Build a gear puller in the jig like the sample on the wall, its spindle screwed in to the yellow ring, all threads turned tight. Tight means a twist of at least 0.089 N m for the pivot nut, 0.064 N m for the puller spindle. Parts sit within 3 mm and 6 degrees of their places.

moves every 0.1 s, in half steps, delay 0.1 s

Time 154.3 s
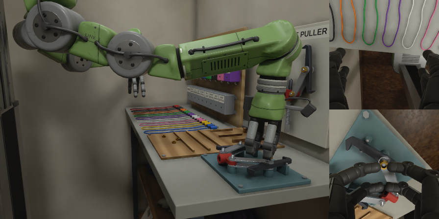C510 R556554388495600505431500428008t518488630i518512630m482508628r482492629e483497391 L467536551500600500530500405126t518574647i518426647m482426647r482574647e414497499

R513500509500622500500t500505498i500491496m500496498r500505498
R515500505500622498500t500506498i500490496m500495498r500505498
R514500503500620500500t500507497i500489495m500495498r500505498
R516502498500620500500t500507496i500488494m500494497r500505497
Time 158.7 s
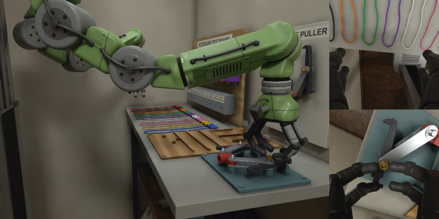C510 R562554388504600505419500559014t518485630i518515631m482515631r482485631e483503391 L467536551500600500530500405126t518574647i518426647m482426647r482574647e414497499

R480498506502376500500
R480498502500376500500
R480498498500378500500
R481498494500376500500
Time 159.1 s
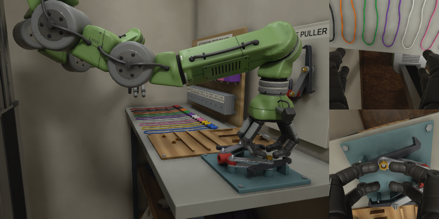C510 R558554389498600507403500475014t518485630i518515631m482515631r482485631e483500391 L467536551500600500530500405126t518574647i518426647m482426647r482574647e414497499

R483500492500378500500
R485498489500376500500
R487498487500384500500
R491498491500426500500
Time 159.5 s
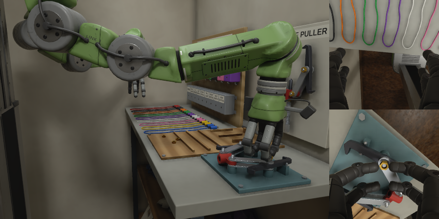C510 R555554387494600503455500410014t518485630i518515631m482515631r482485631e482497391 L467536551500600500530500405126t518574647i518426647m482426647r482574647e414497499

R495498494500470500500
hold
hold
R498500500500504500500t500503500i500497500m500497500r500503500
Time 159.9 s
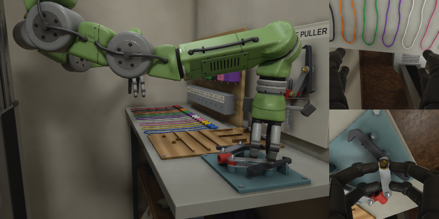C510 R555554386493600502468500405014t518485630i518515631m482515631r482485631e482496391 L467536551500600500530500405126t518574647i518426647m482426647r482574647e414497499

R498500502500506500500t500502500i500497499m500497499r500503499
R498498502500512500500t500507496i500488494m500488494r500512494
R500498504500526500500t500499500i500499500m500499500r500501500
R503498508500562498500t500502499i500496498m500498499r500502499
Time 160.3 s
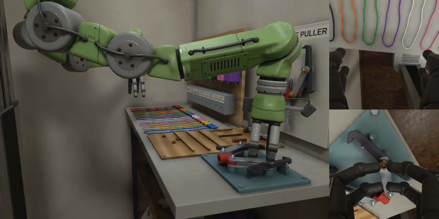C510 R555554387493600503459500409008t518488630i518512630m482508628r482492628e482497391 L467536551500600500530500405126t518574647i518426647m482426647r482574647e414497499

R507498511500596498500i500495498m500499500r500501500
R511500511500616500500t500504499i500494498m500497499r500503499
R513500509500620500500t500505499i500492497m500496499r500504499
R515500505500622500500t500506498i500491496m500496499r500504499
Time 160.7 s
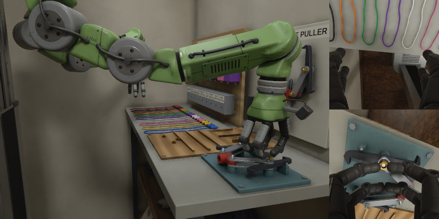C510 R557554389497600506408500462008t518488630i518512631m482507628r482493628e483500391 L467536551500600500530500405126t518574647i518426647m482426647r482574647e414497499

R514500503500622500500t500507497i500489495m500495498r500505498
R516502498502622500500i500488494m500495497r500505497
R516502494500622500500i500489494m500496498
R513502491500620500500t500505497i500491495m500498499r500502499
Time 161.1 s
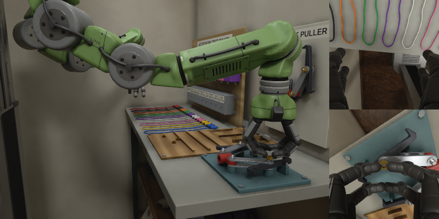C510 R561554389503600506411500546008t519488631i518512631m482506628r482494628e483503391 L467536551500600500530500405126t518574647i518426647m482426647r482574647e414497499

R509502489500620500500t500504498i500493496m500499500r500501500
R507502485500622500500t500503499i500494497m500500501r500500501
R504502483500622500500i500495498m500501501r500499501
R500502482500622500500t500502499
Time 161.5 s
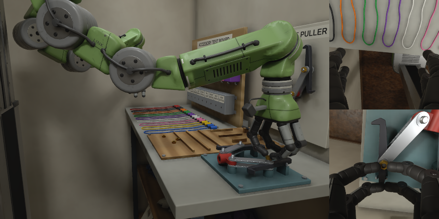C510 R564554386506600502476500597008t519488631i518512631m482507629r482493629e484504391 L467536551500600500530500405126t518574647i518426647m482426647r482574647e414497499

R496502482500622500500i500496498m500501500r500499500
R492502483500622500500m500501500r500499500
R490502485500622500500
R486502485500622500500i500495498
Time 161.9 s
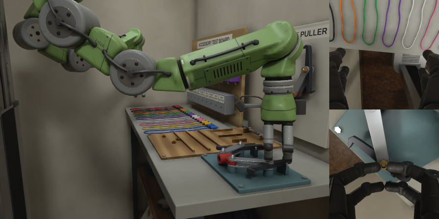C510 R563554382506600496558500581008t519488630i518512631m482508629r482492629e484506391 L467536551500600500530500405126t518574647i518426647m482426647r482574647e414497499

R483502488498620500500t500503499i500495497m500499499r500502499
R481502492498620500500t500504499i500494497m500498499
R480502496500622500500
R480502500500622500500
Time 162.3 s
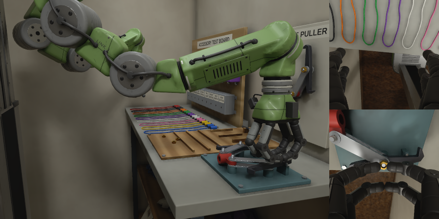C510 R560554380501600493600500509008t519488631i518512631m482507629r482493629e484507391 L467536551500600500530500405126t518574647i518426647m482426647r482574647e414497499

R480502504500622500500
R481502508500620502500t500503499
R483502510500614502500
R489502507500574502500i500495497
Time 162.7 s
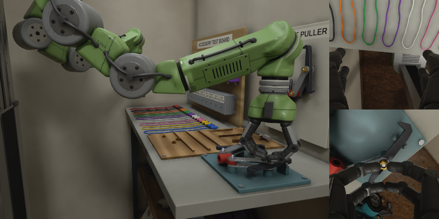C510 R556554382495600495573500431008t519488631i518512631m482507629r482493629e484507391 L467536551500600500530500405126t518574647i518426647m482426647r482574647e414497499

R494502503498530500500m500501500r500499500
Rt500502499i500495498
hold
Ri500496498
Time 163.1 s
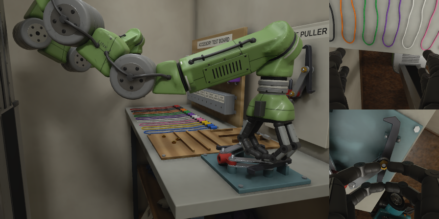C510 R556554382495600495563500422008t519488630i518512631m482508629r482492629e484508391 L467536551500600500530500405126t518574647i518426647m482426647r482574647e414497499

R498500500500496502500t500501500i500499499
R498500498500486502500t500499500i500501500
R504500496500446500500t500498500m500501500r500499500
R509502491500404500500t500497500i500502500m500502500r500498500
R513500493500380500500t500497500i500503500m500503500r500497500
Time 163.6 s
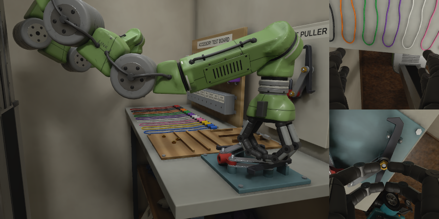C510 R556554381496600494580500440010t519487630i518513631m482509629r482492629e484507391 L467536551500600500530500405126t518574647i518426647m482426647r482574647e414497499

R516498494500376500500i500503500m500503500r500497500
R516498498500376500500m500503500r500497500
R514498503500376500500i500501500m500503501r500496501
R513498507502376500500i500499500m500503501
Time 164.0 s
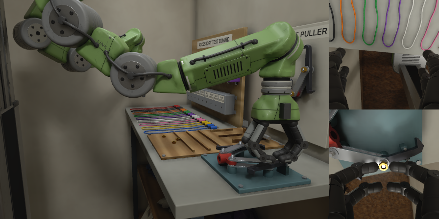C510 R560555381501600493597501523016t519484630i518516631m482512629r482488629e484506391 L467536551500600500530500405126t518574647i518426647m482426647r482574647e414497499

R513498511502374500500i500499500
R509498513500374498500m500502501r500498501
R508498515500376498500
R502498516500376500500
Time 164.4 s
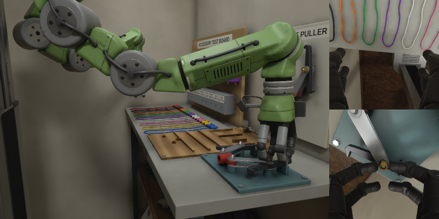C510 R563555383506600497543500590015t519484630i518515631m482515630r482485630e483506391 L467536551500600500530500405126t518574647i518426647m482426647r482574647e414497499

R500498518500376500500
R496498518500376500500
R492500517500376500500
R487498513502376500500
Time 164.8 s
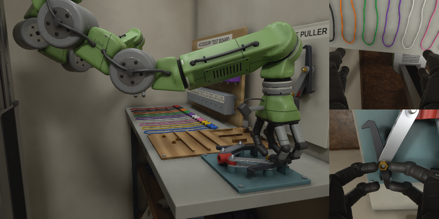C510 R563554387506600503458500591015t519484630i518515631m482515630r482485631e483504391 L467536551500600500530500405126t518574647i518426647m482426647r482574647e414497499

R483498512502376500500
R481498508500376500500
R482498506500374498500
R480498502500374500500
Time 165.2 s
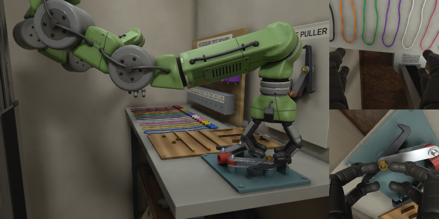C510 R560554389502600507403500525015t519484630i518515631m482515630r482485631e483502391 L467536551500600500530500405126t518574647i518426647m482426647r482574647e414497499

R480498498500376500500
R481498494500376500500
R483500490500376500500
R486498485500376500500
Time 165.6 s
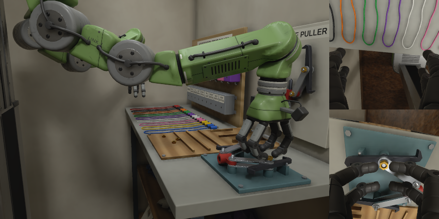C510 R556554389496600505420500440015t519484630i518515631m482515630r482485631e482499391 L467536551500600500530500405126t518574647i518426647m482426647r482574647e414497499

R488498485500384500500
R493498491502424500500
R496498496500468500500
hold
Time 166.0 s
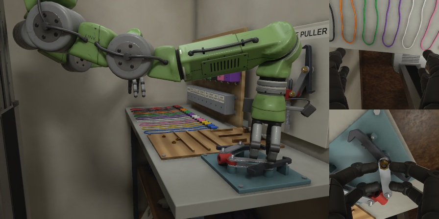C510 R555554386493600502473500404015t519484630i518515631m482515630r482485631e482497391 L467536551500600500530500405126t518574647i518426647m482426647r482574647e414497499

hold
R498500500500504500500t500503500i500497500m500498500r500503500
R498500500500506500500t500505500i500495500m500495500r500505500
R498498502500512500500t500502499i500497498m500497498r500503498
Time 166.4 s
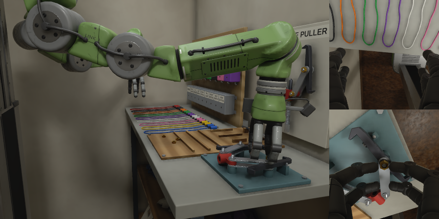C510 R555555386493600502473500404012t519486630i518514631m482514630r482486631e482497391 L467536551500600500530500405126t518574647i518426647m482426647r482574647e414497499

R500498504500526500500t500506496i500489494m500490494r500510494
R503498508500562500500t500506496i500489493m500491494r500509494
R505500512500598500500t500505498i500492496m500494498r500506498
R509500513500618500500t500506497i500491495
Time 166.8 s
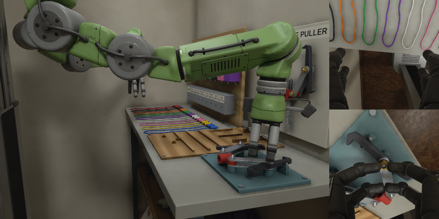C510 R555554387494600504445500417008t519488630i518512630m482507626r482494626e482499391 L467536551500600500530500405126t518574647i518426647m482426647r482574647e414497499

R513500511500622500500t500507497i500489495m500495499r500505499
R515500507500622500500t500508496i500487494m500494497r500506497
R514500503500624500500m500493496r500507496
R514500499500624500500i500488494m500494497r500506497
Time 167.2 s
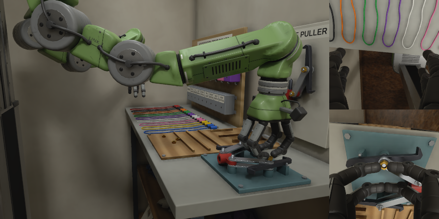C510 R559554389499600507401500488007t519489630i518512630m482506627r482494628e483502391 L467536551500600500530500405126t518574647i518426647m482426647r482574647e414497499

R516500494500624500500t500506497i500490495m500496498r500504498
R513502491500622500500t500505498i500492496m500498499r500502499
R511502489500622500500t500504498i500493497m500499500r500501500
R509502485500624500500i500494497m500500501r500500501
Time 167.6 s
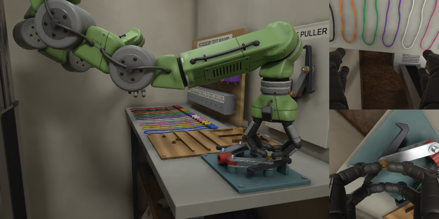C510 R562554388504600505427500568007t519488630i518512631m482506628r482494628e483504391 L467536551500600500530500405126t518574647i518426647m482426647r482574647e414497499

R506502483500624500500t500503499i500495498m500501501r500499501
R500502482500622500500
R496502482500622500500i500496498m500501500r500499500
R494502482498624500500
